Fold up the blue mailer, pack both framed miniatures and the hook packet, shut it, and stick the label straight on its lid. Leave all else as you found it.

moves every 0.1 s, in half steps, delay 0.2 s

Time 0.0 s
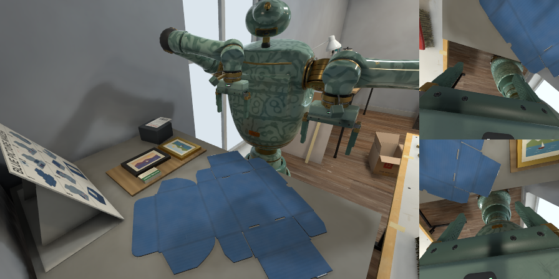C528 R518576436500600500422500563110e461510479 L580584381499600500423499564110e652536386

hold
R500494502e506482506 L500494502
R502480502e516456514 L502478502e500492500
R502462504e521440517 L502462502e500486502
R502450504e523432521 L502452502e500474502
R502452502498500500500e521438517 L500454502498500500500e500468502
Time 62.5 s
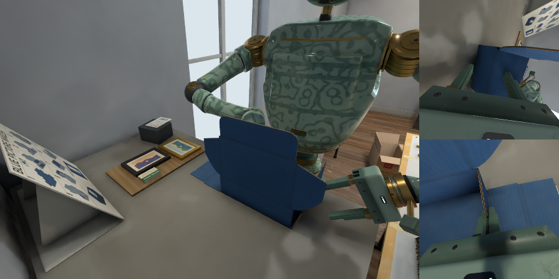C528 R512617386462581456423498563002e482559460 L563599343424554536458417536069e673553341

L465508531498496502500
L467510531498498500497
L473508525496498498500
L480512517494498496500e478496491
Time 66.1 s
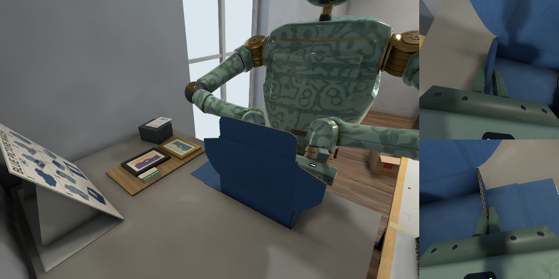C528 R512617385462581456423498564002e482560460 L554611351457578455425497566017e638559338

L504506494498498494492
hold
hold
L504506494498500494504
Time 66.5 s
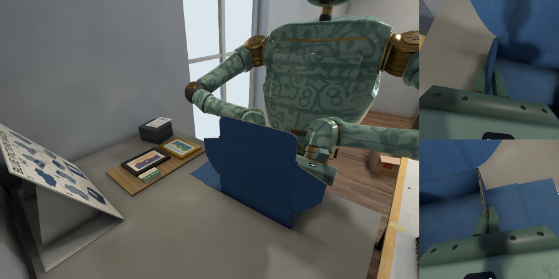C528 R512617385462581456423498564002e482560460 L554611351457578455425497566016e638559338

L502504494498500494510
L502504494498498494506
L502498496
hold
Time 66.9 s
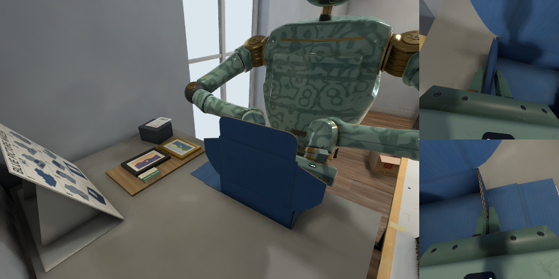C528 R512617385462581456423498564002e482560460 L554611351459579454425498566024e638559338

L502500498500500498478
L502502498
L500506498
L498508500498498498500
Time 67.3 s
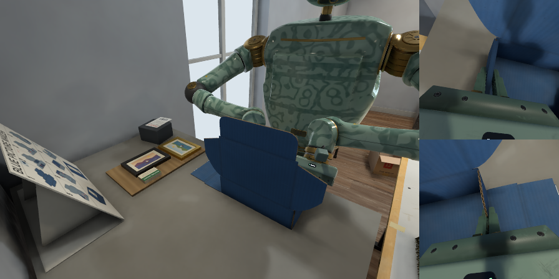C528 R512617385462581456423498564002e482560460 L554611350459579454425499566010e637559338

hold
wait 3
L502512498496498494500
L506514496492498490500
L508516494488498486500
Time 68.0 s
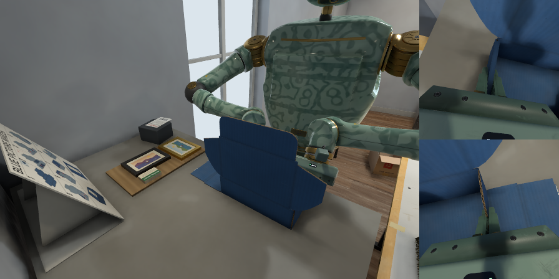C528 R512617385462581456423498564002e482560460 L554611350459579454425499566009e638559337

L508516494485498482510e468506507
L508516494483496480503e464506507
L508516494483496480507
L504508494486496484500
